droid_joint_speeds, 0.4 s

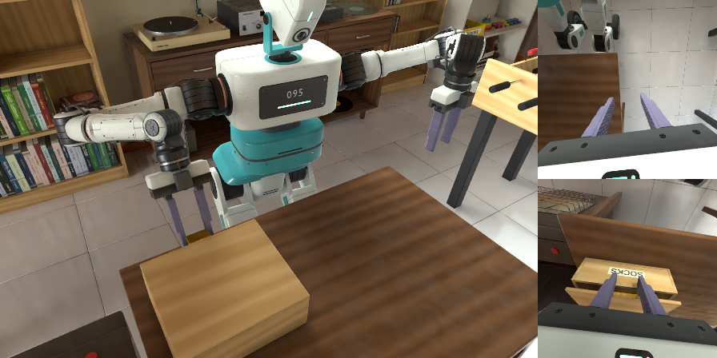R joints 132 96 -113 137 -97 81 -144, 396 -355 87, 50 5 -86, -10 99 0, 47. L joints 130 72 -105 115 -69 106 -123, 359 342 144, 0 0 -100, -22 98 0, 60. Torso joints 220. Base. Camera 996 -451 718, -72 32 -62, 40 92 0

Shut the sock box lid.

[-0.11, 0.05, -0.07, 0.04, -0.13, -0.11, 0.00, 0.63, 0.00, 0.00, 0.00, 0.00, 0.00, 0.00, 0.00, 0.53, 0.000, 0.000, 0.000, 0.000]
